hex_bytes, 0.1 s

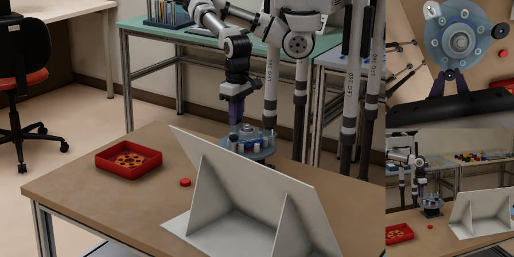R 121 673 1599, 0 100 0, -63 0 -78, 24. Base. Camera 1591, -1 40 92, 100 1 0

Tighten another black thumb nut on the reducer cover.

800800800800800800A4A800800800
